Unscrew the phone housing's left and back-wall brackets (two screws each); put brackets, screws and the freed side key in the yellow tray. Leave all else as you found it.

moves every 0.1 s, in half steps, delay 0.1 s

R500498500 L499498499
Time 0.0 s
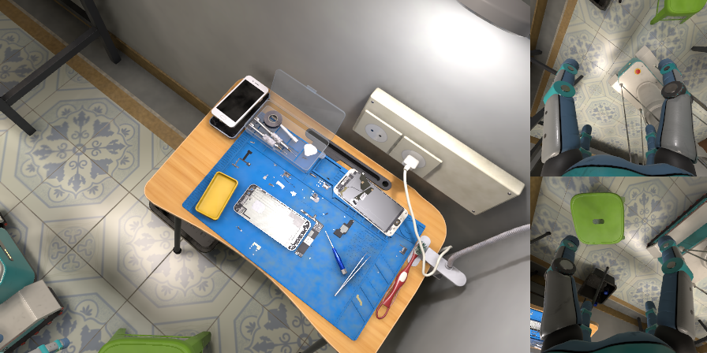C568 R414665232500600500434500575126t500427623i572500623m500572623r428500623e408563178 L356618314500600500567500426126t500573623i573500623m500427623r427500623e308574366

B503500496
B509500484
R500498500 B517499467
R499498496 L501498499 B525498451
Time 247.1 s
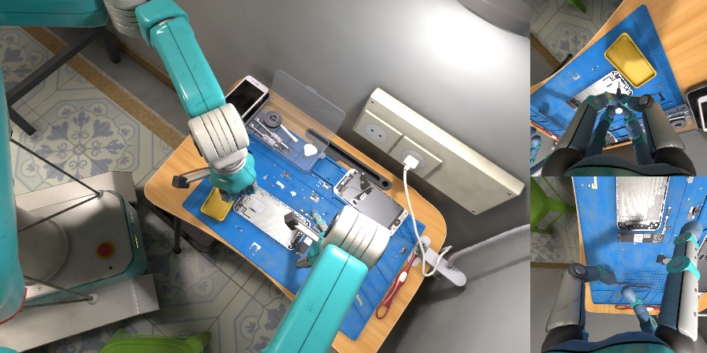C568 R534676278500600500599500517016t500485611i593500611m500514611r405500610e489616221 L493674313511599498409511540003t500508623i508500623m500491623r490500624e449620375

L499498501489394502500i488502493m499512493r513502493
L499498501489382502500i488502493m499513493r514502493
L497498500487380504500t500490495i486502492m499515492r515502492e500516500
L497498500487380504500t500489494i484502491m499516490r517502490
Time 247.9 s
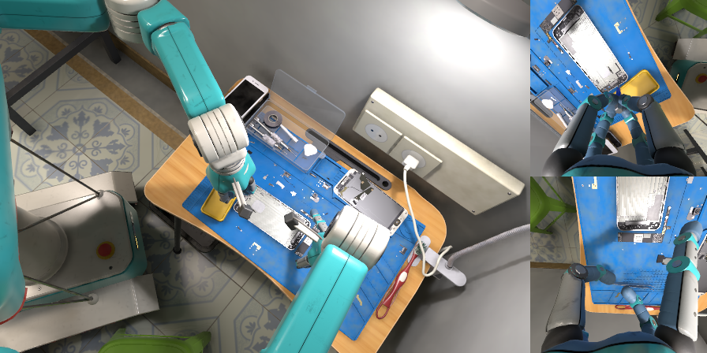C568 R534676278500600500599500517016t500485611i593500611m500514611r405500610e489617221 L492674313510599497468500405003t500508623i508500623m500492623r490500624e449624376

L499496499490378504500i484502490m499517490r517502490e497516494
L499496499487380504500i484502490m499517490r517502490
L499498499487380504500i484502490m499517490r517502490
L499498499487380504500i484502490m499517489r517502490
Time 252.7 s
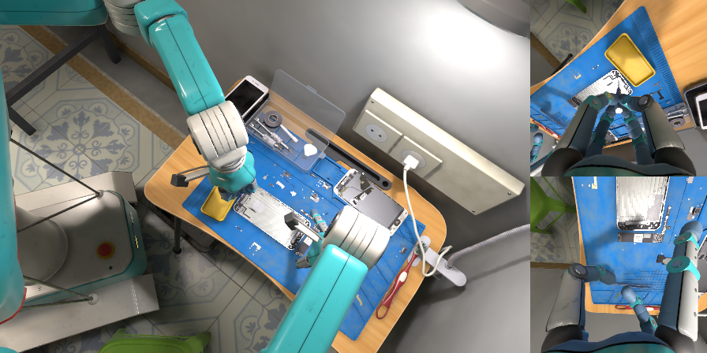C568 R534676278500600500599500517016t500485611i593500611m500514611r405500610e489616221 L493672313511599497410511542003t500508623i509500623m500491623r490500624e449619376

L500504500i488502493m499512493r513502493
L499502499i488502493m499512493r513502493
Li488502493m499512493r513502493
Li488502493m499512493r513502493
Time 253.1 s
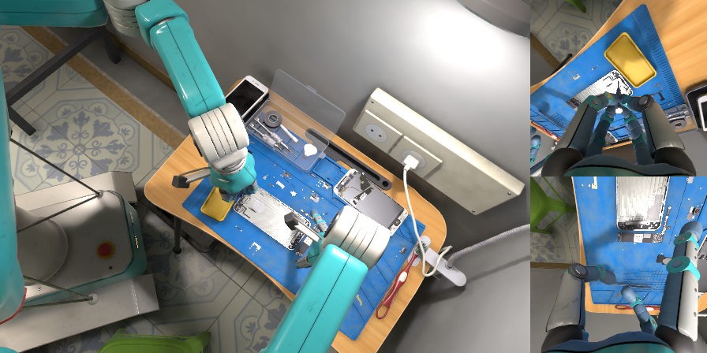C568 R534676278500600500599500517016t500485611i593500611m500514611r405500610e489616221 L493674313511599497410511541003t500508623i509500623m500491623r490500624e449620376

Li488502493m499512493r513502493
Li488502493m499512493r513502493
Li488502493m499512493r513502493
Li488502493m499512493r513502493
L499496501i488502493m499512493r513502493
L499492501i488502493m499512493r513502493
L497492500i488502493m499512493r513502493
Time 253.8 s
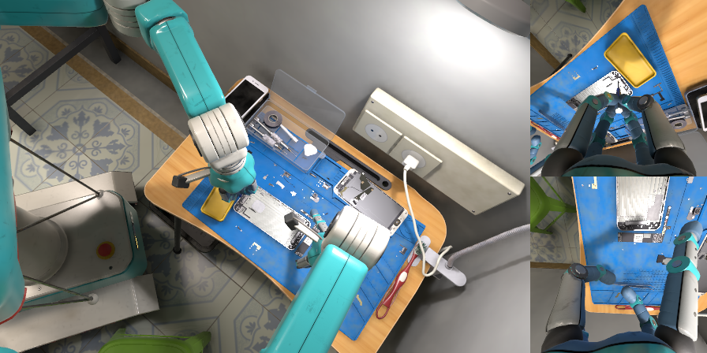C568 R534676278500600500599500517016t500485611i593500611m500514611r405500610e489616221 L493674313511599498410511541003t500508623i509500623m500491623r490500624e449620376

Li488502493m499512493r513502493
L500498500i488502493m499512493r513502493
L500502500i488502493m499512493r513502493
Li488502493m499512493r513502493
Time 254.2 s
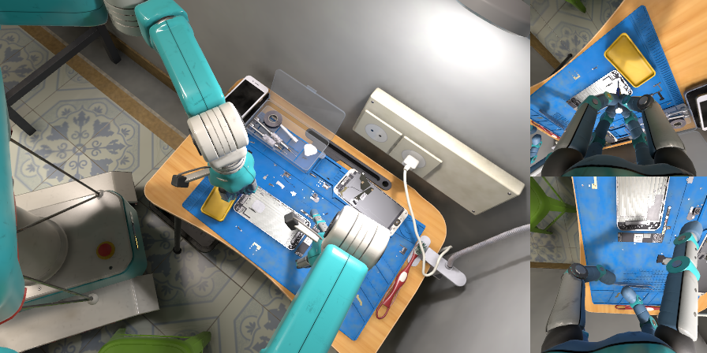C568 R534676278500600500599500517016t500485611i593500611m500514611r405500610e489616221 L493673313511599497410511541003t500508623i509500623m500491623r490500624e449620376

L499500499i488502493m499512493r513502493
Li488502494m499512493r513502493
Li488502494m499512493r513502493
Li488502493m499512493r513502493
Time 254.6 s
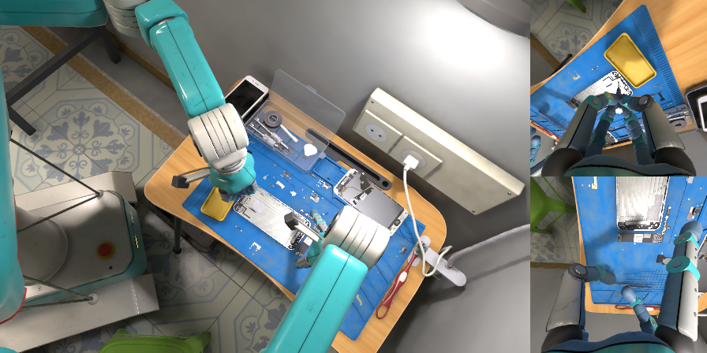C568 R534676278500600500599500517016t500485611i593500611m500514611r405500610e489616221 L493674313511599497410511541003t500508623i509500623m500491623r490500624e449620376

Li488502493m499512493r513502493
Li488502493m499512493r513502493
L499496501i488502493m499512493r513502493
L499492501i488502493m499512493r513502493
Li488502493m499512493r513502493
Li488502493m499512493r513502493
L500498500t500492495i488502493m499512493r513502493
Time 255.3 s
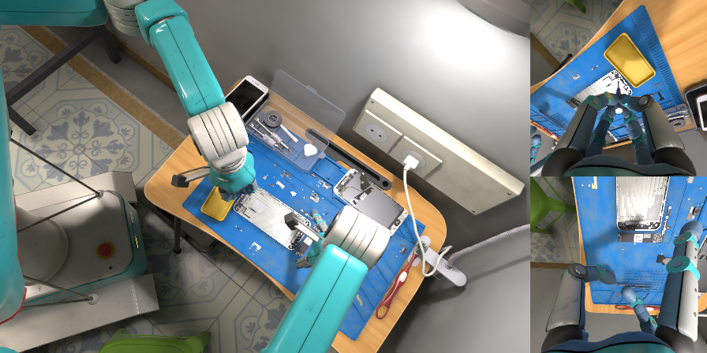C568 R534676278500600500599500517016t500485611i593500611m500514611r405500610e489616221 L493673313511599497410511541003t500508623i509500623m500491623r490500624e449620376

L500502500i488502493m499512493r513502493
L499502499i488502493m499512493r513502493
L499500499i488502494m499512494r513502493
Li488502494m499512494r513502493
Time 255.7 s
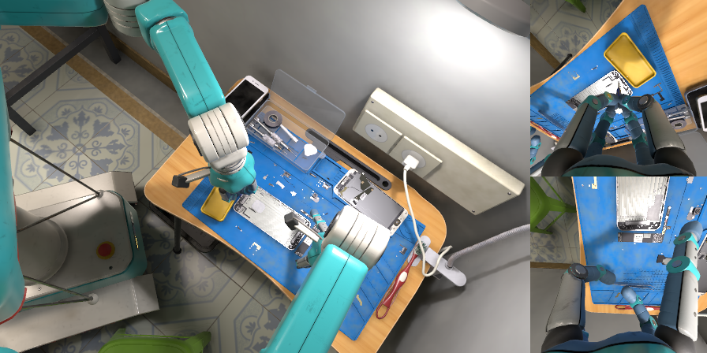C568 R534676278500600500599500517016t500485611i593500611m500514611r405500610e489616221 L493674313511599497410511541003t500508623i509500623m500491623r490500624e449620376

Li488502494m499512494r513502493
Li488502493m499512493r513502493
Li488502493m499512493r513502493
Li488502493m499512493r513502493
Li488502493m499512493r513502493
Li488502493m499512493r513502493
Li488502493m499512493r513502493
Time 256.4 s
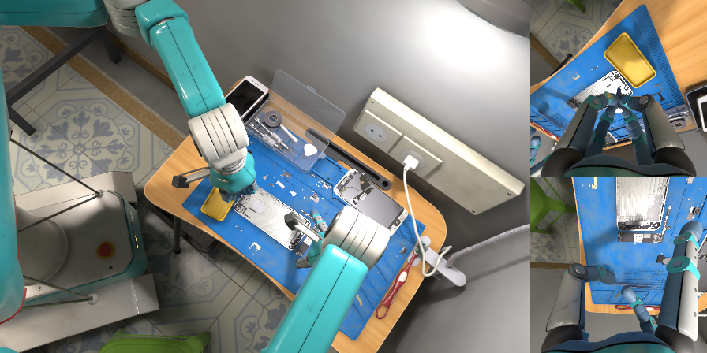C568 R534676278500600500599500517016t500485611i593500611m500514611r405500610e489616221 L493674313511599497410511541003t500508622i509500623m500491623r490500624e449620376

Li488502493m499512493r513502493
Li488502493m499512493r513502493
Li488502493m499512493r513502493
Li488502493m499512493r513502493
Li488502493m499512493r513502493
Li488502493m499512493r513502493
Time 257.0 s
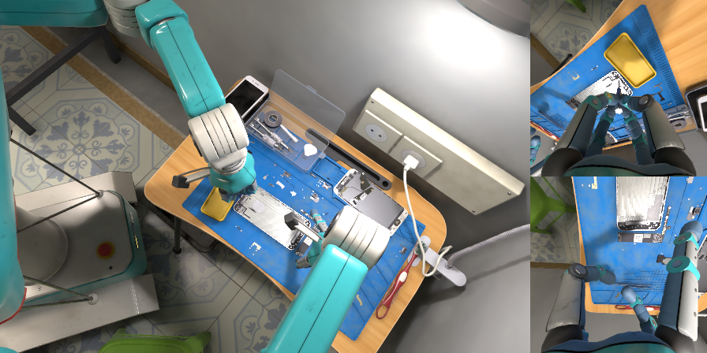C568 R534676278500600500599500517016t500485611i593500611m500514611r405500610e489616221 L493674313511599497410511541003t500508622i509500623m500491623r490500624e449620376

Li488502494m499512493r513502493
Li488502494m499512493r513502493
Li488502493m499512493r513502493
L497494500t500493496i488502493m499512493r513502493
L497490500i488502493m499512493r513502493
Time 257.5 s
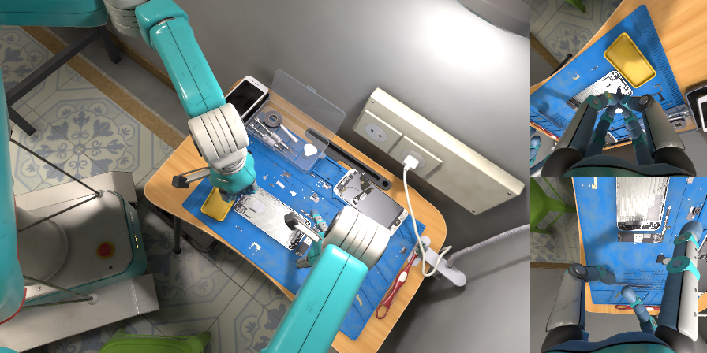C568 R534676278500600500599500517016t500485611i593500611m500514611r405500610e489616221 L493674313511599497410511541003t500508622i509500623m500491623r490500624e449620376

L500490500i488502493m499512493r513502493
L500494500i488502493m499512493r513502493
Li488502493m499512493r513502493
Li488502493m499512493r513502493
Li488502493m499512493r513502493
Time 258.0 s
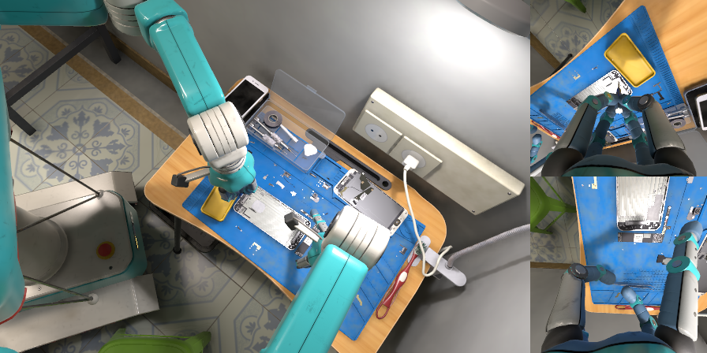C568 R534676278500600500599500517016t500485611i593500611m500514611r405500610e489616221 L493673313511599497410511541004t500509623i509500623m500491623r490500624e449620376

Li488502493m499512493r513502493
Li488502493m499512493r513502493
Li488502493m499512493r513502493
L500498500i488502493m499512493r513502493
L500500500i488502494m499512494r513502493
L500504500i488502494m499512494r513502493
Li488502493m499512493r513502493
L499500499i488502493m499512493r513502493
Li488502493m499512493r513502493
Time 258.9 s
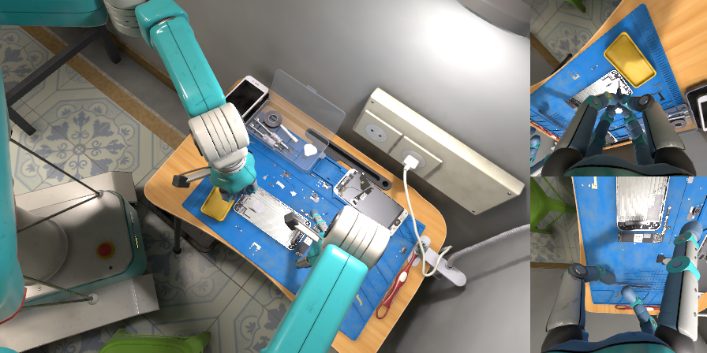C568 R534676278500600500599500517016t500485611i593500611m500514611r405500610e489616221 L493674313511599497410511541004t500509623i509500623m500491623r490500624e449620376

Li488502493m499512493r513502493
Li488502493m499512493r513502493
Li488502493m499512493r513502493
Li488502493m499512493r513502493
Li488502493m499512493r513502493
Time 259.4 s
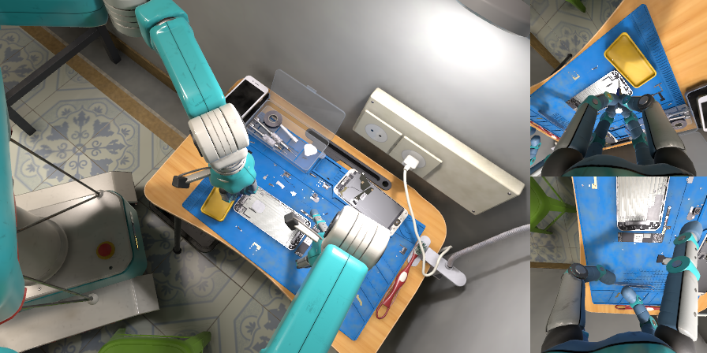C568 R534676278500600500599500517016t500485611i593500611m500514611r405500610e489616221 L493674313511599497410511541004t500509623i509500623m500492623r490500624e449620376

Li488502493m499512493r513502493
Li488502493m499512493r513502493
Li488502493m499512493r513502493
Li488502493m499512493r513502493
Li488502493m499512493r513502492
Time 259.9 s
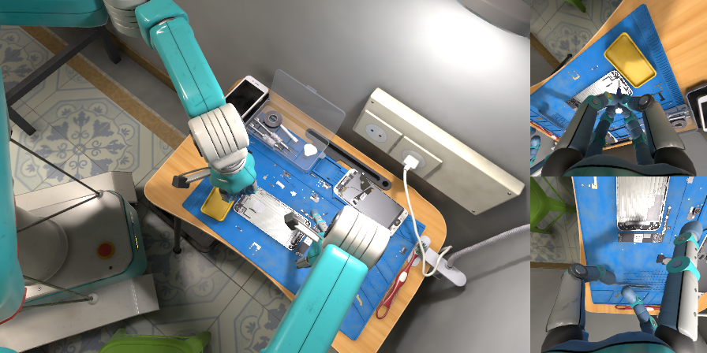C568 R534676278500600500599500517016t500485611i593500611m500514611r405500610e489616221 L493674313511599497410511541004t500509623i509500623m500492623r490500624e449620376

Li488502493m499512493r513502492
Li488502493m499512493r513502493
Li488502493m499512493r513502493
Li488502493m499512493r513502493
Li488502493m499512493r513502493
Li488502493m499512493r513502493
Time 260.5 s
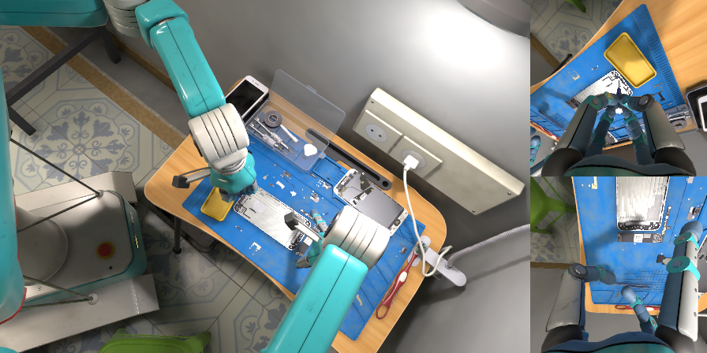C568 R534676278500600500599500517016t500485611i593500611m500514611r405500610e489616221 L493674313511599497410511541003t500509623i509500623m500492623r490500623e449620376

Li488502493m499512493r513502493
Li488502493m499512493r513502493
Li488502493m499512493r513502493
Li488502493m499512493r513502493
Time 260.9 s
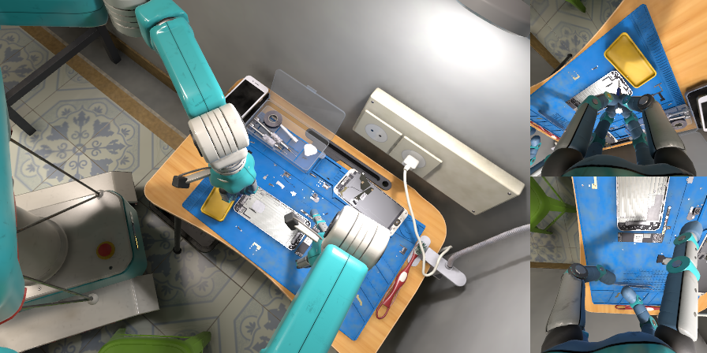C568 R534676278500600500599500517016t500485611i593500611m500514611r405500610e489616221 L493674313511599497410511541003t500509623i508500623m500492623r490500623e449620376

Li488502493m499512493r513502493
Li488502493m499512493r513502493
Li488502493m499512493r513502493
Li488502493m499512493r513502493
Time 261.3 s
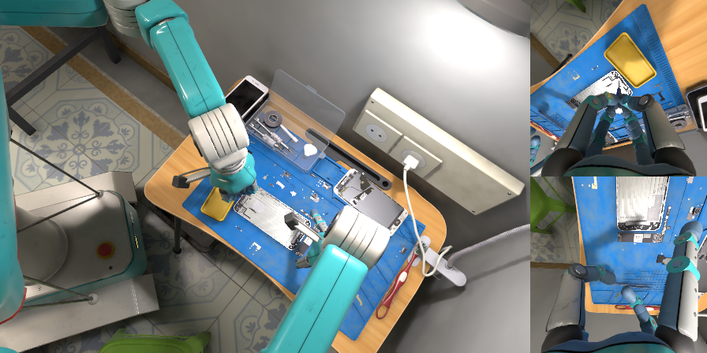C568 R534676278500600500599500517016t500485611i593500611m500514611r405500610e489616221 L493674313511599497410511541003t500509623i508500623m500492623r490500623e449620376

Li488502493m499512493r513502493
L500494500i488502493m499512493r513502493
L500490500i488502493m499512493r513502493
Li488502493m499512493r513502493
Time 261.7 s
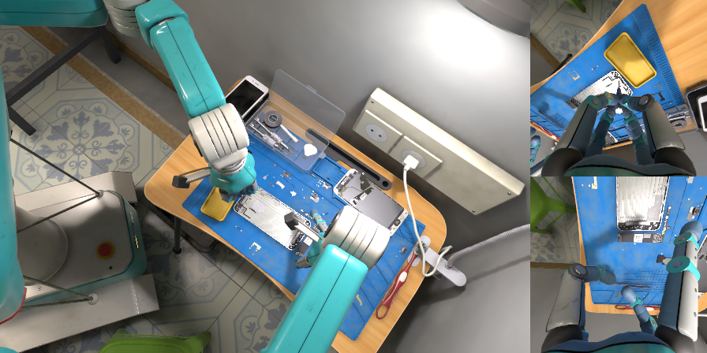C568 R534676278500600500599500517016t500485611i593500611m500514611r405500610e489616221 L493674313511599497410511541003t500509623i509500623m500492623r490500623e449620376

Li488502493m499512493r513502493
L499500499i488502494m499512493r513502493
L499502499i488502494m499512493r513502493
L497502500i488502493m499512493r513502493
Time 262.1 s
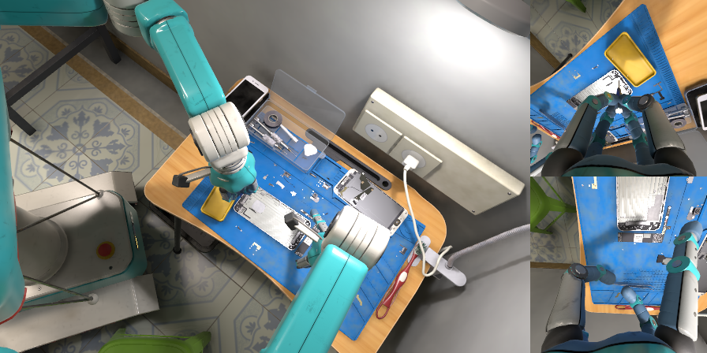C568 R534676278500600500599500517016t500485611i593500611m500514611r405500610e489616221 L493673313511599497410511541004t500509623i509500623m500492623r490500623e449620375

Li488502493m499512493r513502493
Li488502493m499512493r513502493
L500498500i488502493m499512493r513502493
Li488502493m499512493r513502493
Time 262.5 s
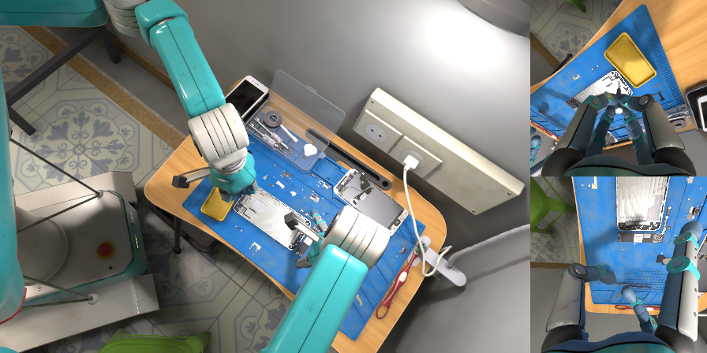C568 R534676278500600500599500517016t500485611i593500611m500514611r405500610e489616221 L493674313511599497410511541003t500509623i508500623m500492623r490500623e449620376

Li488502493m499512493r513502493
Li488502493m499512493r513502493
L499494499i488502493m499512493r513502493
L499492499i488502493m499512493r513502493
L500492500i488502493m499512493r513502493
Li488502493m499512493r513502493
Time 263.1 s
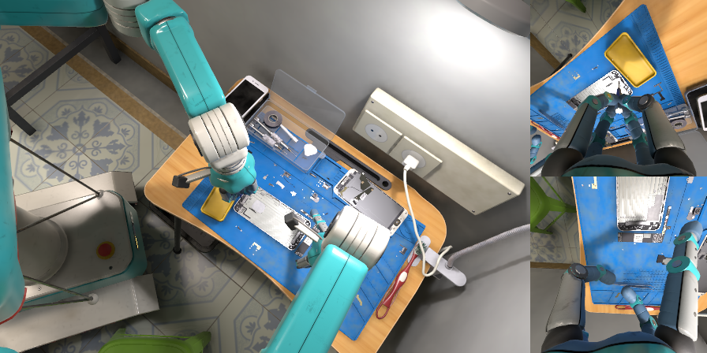C568 R534676278500600500599500517016t500485611i593500611m500514611r405500610e489616221 L493673313511599497410511541004t500509623i508500623m500492623r490500623e449620375

L500500500i488502493m499512493r513502493
L499502499i488502493m499512493r513502493
L499502499i488502493m499512493r513502493
Li488502493m499512493r513502493
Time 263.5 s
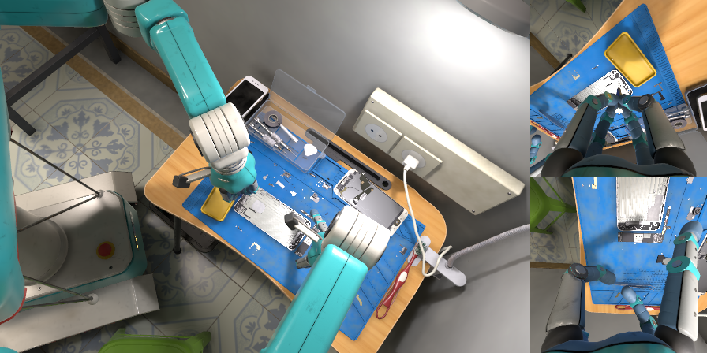C568 R534676278500600500599500517016t500485611i593500611m500514611r405500610e489616221 L494674313511599497410511541004t500509623i509500623m500492623r490500623e449620375

L500498500i488502493m499512493r513502493
Li488502493m499512493r513502493
Li488502493m499512493r513502493
Li488502494m499512494r513502493
Li488502494m499512494r513502493
Li488502493m499512493r513502493
L499498499500498500500i488502493m499512493r513502493
L497498500496460501500i488502493m499512493r513502493
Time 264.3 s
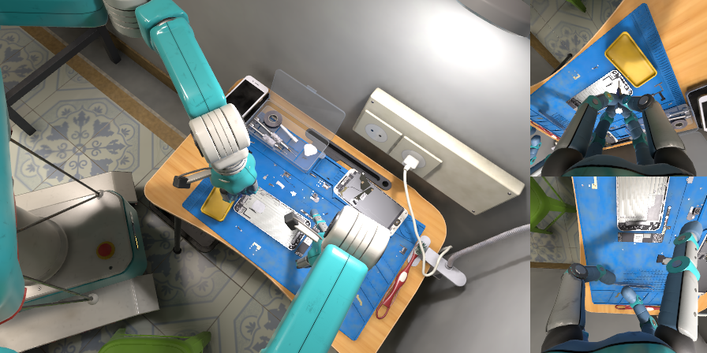C568 R534676278500600500599500517016t500485611i593500611m500514611r405500610e489616221 L494674313511599497410511541004t500509623i509500623m500491623r490500623e449620375

L496498501491414502500i488502493m499512493r513502493e500514500
L497498503488388505500i488502493m499512493r513502493
L497498500487380504500t500491495i487502492m499514492r515502492
L497498500489378502500t500490495i485502491m499515491r516502491
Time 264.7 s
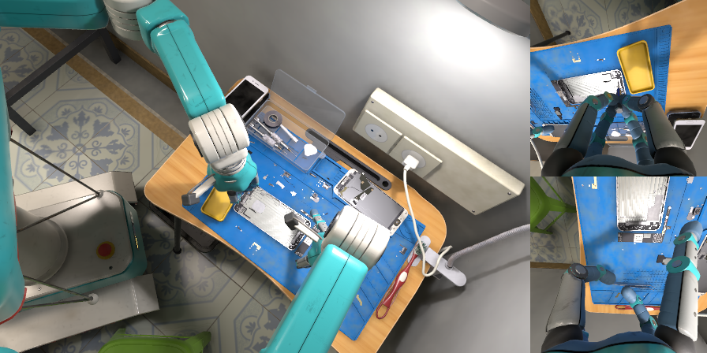C568 R534676278500600500599500517016t500485611i593500611m500514611r405500610e489616221 L493674313510599498401510491003t500509623i508500623m500492623r490500623e449622375

L496498501487380504500t500489494i483502490m499517490r518502490
L497498500487380504500i483502490m499517490r518502490
L497498500488380505500i483502490m499517490r518502490
L497498497488380505500i484502490m499517490r518502490
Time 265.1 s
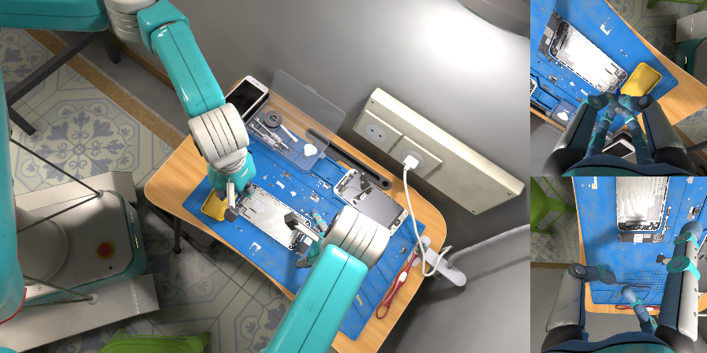C568 R534676278500600500599500517016t500485611i593500611m500514611r405500610e489616221 L493674314510599498445504417003t500508623i508500623m500492623r490500624e449624375

L497498497489378502500i483502490m499517490r518502490e499518499
L497498497489378502500i483502490m499517490r517502490
L497498497487380504500i483502490m499517490r517502490
L497498497487380504500i484502490m499517490r517502490
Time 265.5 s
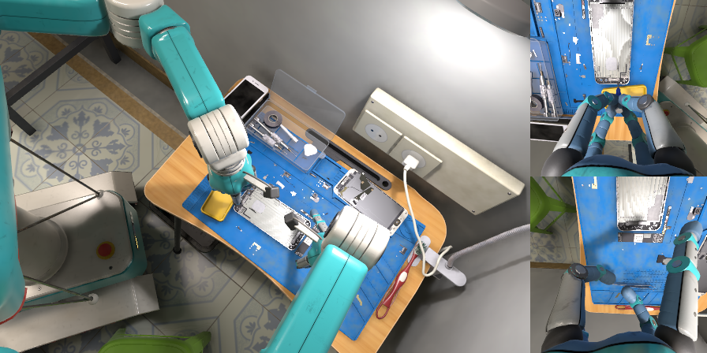C568 R534676278500600500599500517016t500485611i593500611m500514611r405500610e489617221 L492674313510600498530495405003t500508623i508500623m500492623r491500624e449627375

L499498496487380504500i484502490m499517490r518502489
L500498497488380505500i484502490m499517490r518502489
L500498497488380505500i484502490m499517490r518502489
L501498499489380502500i484502490m499517489r517502489e496522493
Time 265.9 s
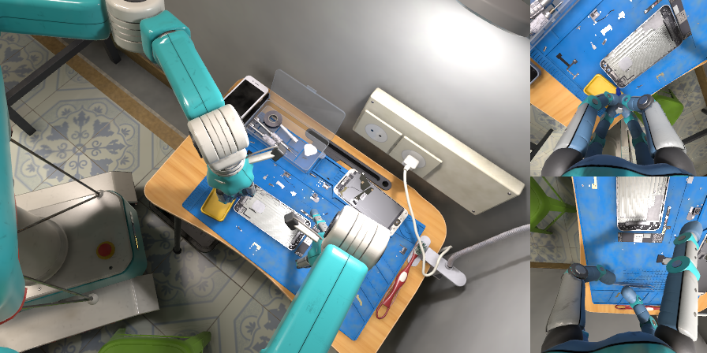C568 R534676278500600500599500517016t500485611i593500611m500514611r405500610e489616221 L492674312509600497593490464003t500508623i508500623m500492623r491500624e448629374

L501498499489380502500i484502490m499517489r517502489
L501498499487380504500i484502490m499517489r517502489
L501498499488378505500i484502490m499517490r517502490
L503498500488378505500i484502490m499516490r517502490
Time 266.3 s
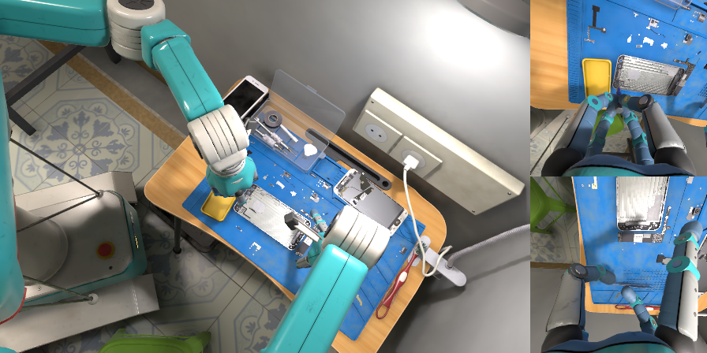C568 R534676278500600500599500517016t500485611i593500611m500514611r405500610e489616221 L493674312510599496587493549003t500508623i508500623m500492623r491500623e448633373

L501498499489384502500i484502490m499516490r517503490
L499492501491420502500i484502491m499517490r517503490
L499486501i484502491m499517490r517503490
L499486501504530499500t500492496i488502494m499512493r513502493
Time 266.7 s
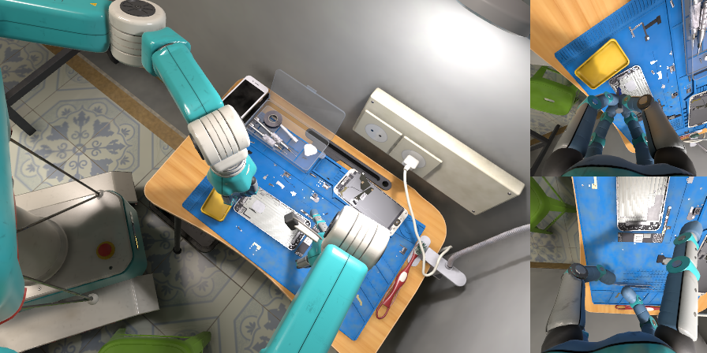C568 R534676278500600500599500517016t500485611i593500611m500514611r405500610e489616221 L493674312511599497527500596003t500508623i508500623m500492623r491500623e447636371

L497492500510584496500i488502494m499511494r513502493
L496496498510610496500i488502494m499512494r513502493
L496496498510614496500t500492495i487502493m499513493r514502492e503490506
L497496500513616496500t500491494i485502491m499515491r516502491
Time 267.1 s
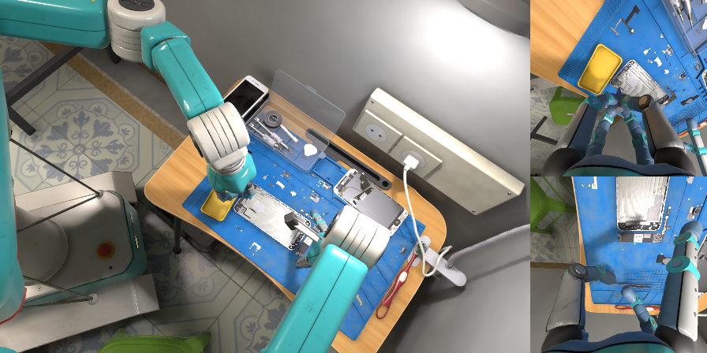C568 R534676278500600500599500517016t500485611i593500611m500514611r405500610e489616221 L493672312510599496568496573004t500509623i509500623m500491623r490500624e448633372

L497498500513616496500t500490494i484502490m499516490r517502490
L496496501510614496500i483503489m499517489r518503489
L497498503510614496500i483503490m499517489r518503489
L497498503512616495500i484503490m499517489r518503489
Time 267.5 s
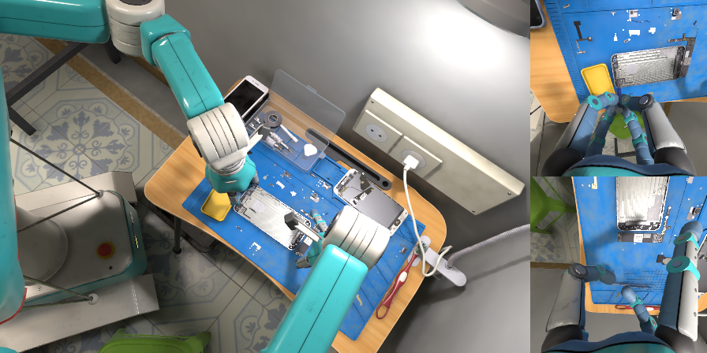C568 R534676278500600500599500517016t500485611i593500611m500514611r405500610e489616221 L492672312510599497599490497003t500508622i508500623m500492623r490500624e448630374

L499496501513616496500i484503490m499516490r518503490
L499496501513616496500t500489494i484503490m499516490r518503489
L499498501510616496500i484503490m499516490r518503489
L500496503510616496500i484503490m499516490r518503489
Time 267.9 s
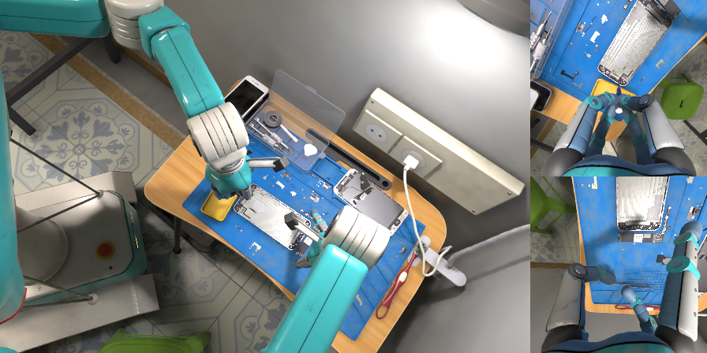C568 R534676278500600500599500517016t500485611i593500611m500514611r405500610e489616221 L492672313509600498563492423003t500508623i508500623m500492623r490500624e449626374

L500496503512616495500i484503490m499516490r518503489
L501496501512616495500i484503490m499516490r518503490
L500498503513614496500i484503490m499516490r518503490
L501496501513614496500i484503490m499516490r518503489
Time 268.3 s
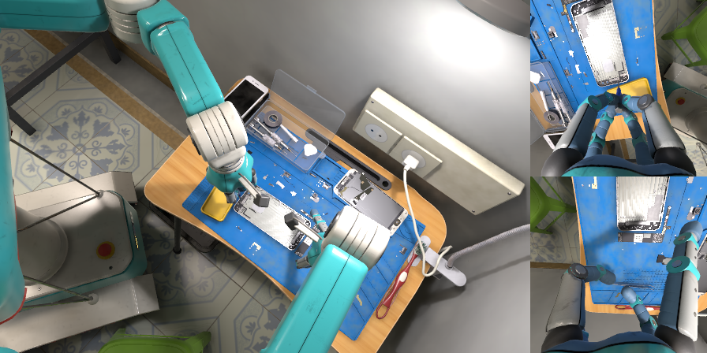C568 R534676278500600500599500517016t500485611i593500611m500514611r405500610e489616221 L492672313510599498483499402003t500508623i508500623m500492623r490500624e449624375

L501496501511616498500i484503490m499516490r518503489
L503496500511616498500i484503490m499516490r518503489
L501498499512616495500i484503490m499516490r518503489
L501498499512616495500i484503490m499516490r518503489
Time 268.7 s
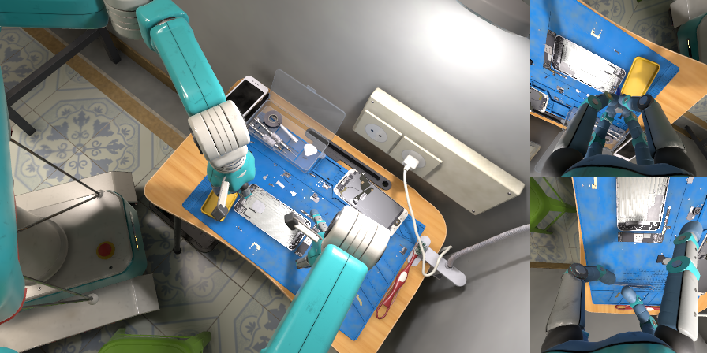C568 R534676278500600500599500517016t500485611i593500611m500514611r405500610e489616221 L493672314510599498415507448003t500508623i508500623m500492623r491500624e449621375

L500496497511614498500i484503490m499516490r518503489
L500496497511594498500i484503490m499516490r518503489
L499498499507570496500i484503490m499516490r518503489
L500498500504540499500t500492495i488503493m499511493r513503492
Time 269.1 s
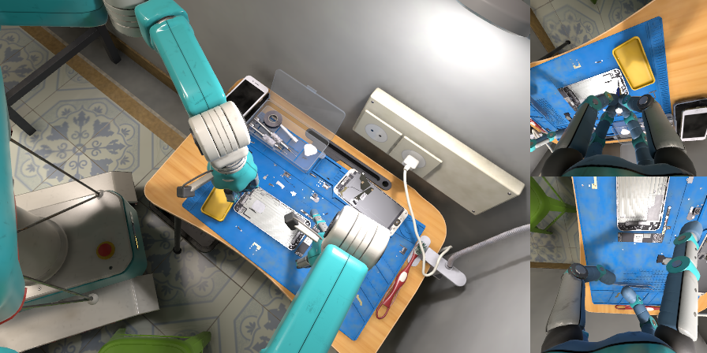C568 R534676278500600500599500517016t500485611i593500611m500514611r405500610e489616221 L493672313511599498404511524003t500508623i508500623m500492623r491500624e449619375

L500496500t500492496i489503494m499511494r513503493
L499496499500504500500i488503494m499511494r514503493
Li488502494m499512494r514502493
Li488502493m499512493r514502492
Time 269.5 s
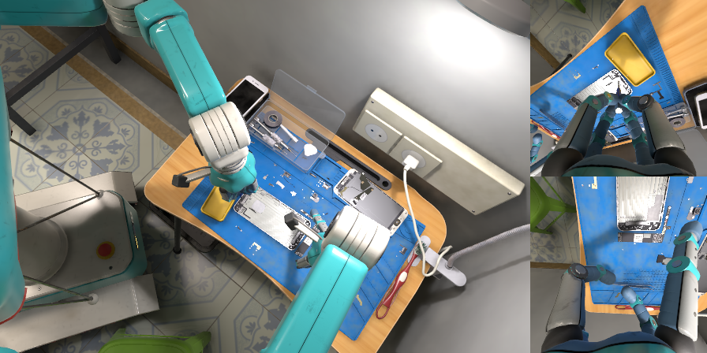C568 R534676278500600500599500517016t500485611i593500611m500514611r405500610e489616221 L493672313511599498410511542004t500508623i509500623m500491623r490500624e449619375

Li488502493m499512494r514502492
Li488502493m499512493r514502492
L499500499i488502493m499512493r514502492
L499504499i488502493m499512493r514502492
L500506500i488502493m499512493r514502492
L500504500i488502493m499512493r514502492
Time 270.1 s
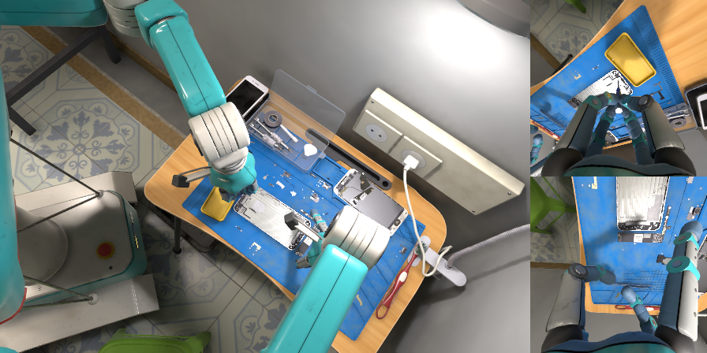C568 R534676278500600500599500517016t500485611i593500611m500514611r405500610e489616221 L493673313511599498410511542004t500508623i509500623m500491623r490500624e449620375

Li488502493m499512493r514502492
Li488502493m499512493r514502492
Li488502493m499512493r514502492
Li488502493m499512493r514502492
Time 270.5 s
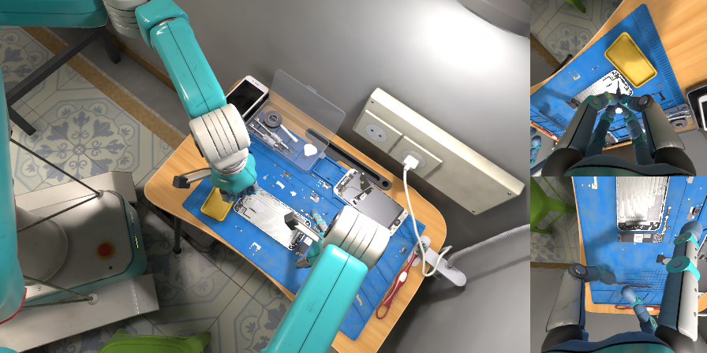C568 R534676278500600500599500517016t500485611i593500611m500514611r405500610e489616221 L494674313511599498410511542003t500508623i509500623m500491623r491500624e449620375

Li488502493m499511493r514502492
Li488502493m499511493r514502492
Li488502493m499511494r514502492
Li488502493m499512494r514502492
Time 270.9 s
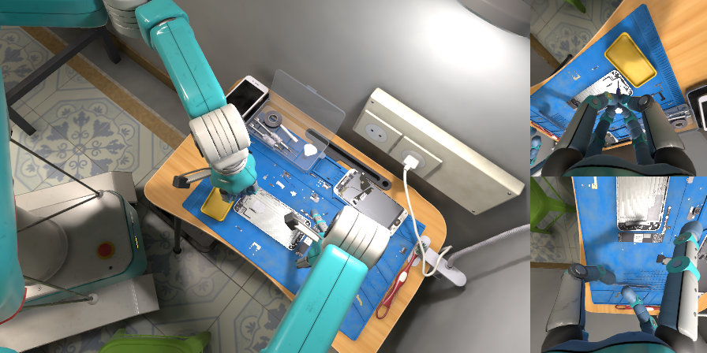C568 R534676278500600500599500517016t500485611i593500611m500514611r405500610e489616221 L493674313511599498410511542004t500508623i509500623m500491623r491500624e449620375

Li488502493m499512494r514502492
L500496500i488502493m499512493r514502492
L499492501i488502493m499512493r514502492
L497492500i488502493m499512493r514502492
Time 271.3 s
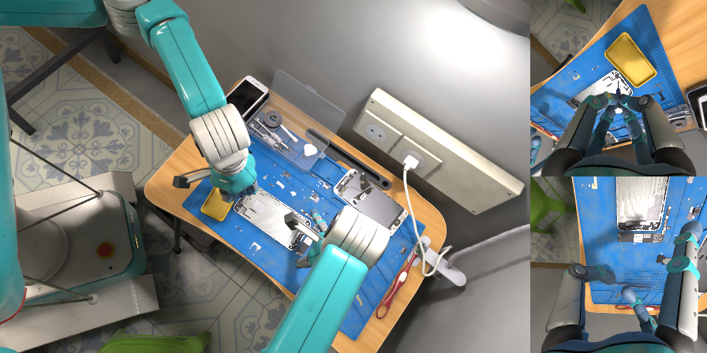C568 R534676278500600500599500517016t500485611i593500611m500514611r405500610e489616221 L494674313511599498410511542004t500508623i509500623m500491623r491500624e449620375

Li488502494m499512494r514502492
L499500499i488502494m499512494r514502492
L500502500i488502493m499512493r514502492
L500502500i488502493m499512493r513502492
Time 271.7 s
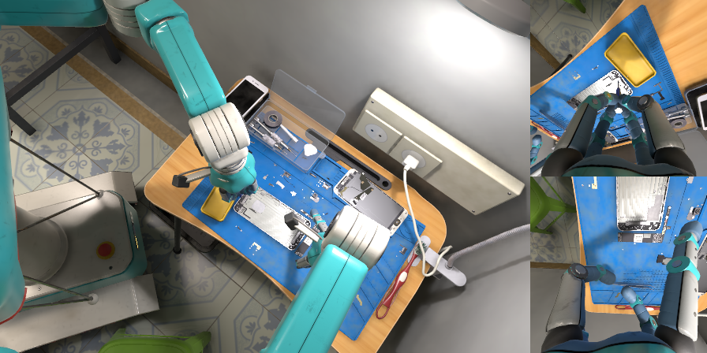C568 R534676278500600500599500517016t500485611i593500611m500514611r405500610e489616221 L493673313511599498410511542004t500508623i509500623m500491623r491500624e449620375

Li488502493m499512493r513502492
Li488502493r514502492
Li488502494m499512494r514502493
Li488502494m499512494r514502493
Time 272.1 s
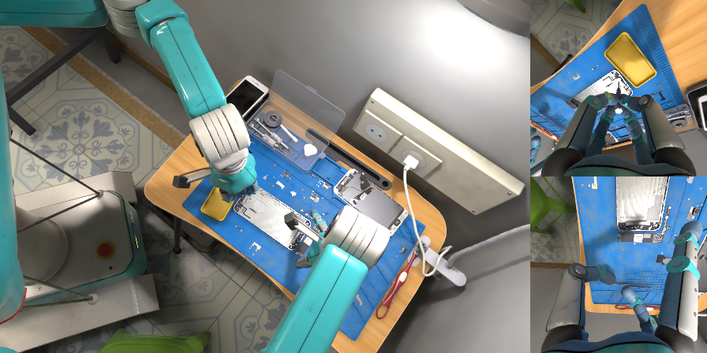C568 R534676278500600500599500517016t500485611i593500611m500514611r405500610e489616221 L494674313511599498410511542003t500508623i509500623m500491623r490500623e449620375

Li488502494m499512494r514502493
Lt500491495i485502492m499514492r516502491
Lt500490494i484502490m499516490r517502489
L499500499500496500500i483502489m499517489r518502488
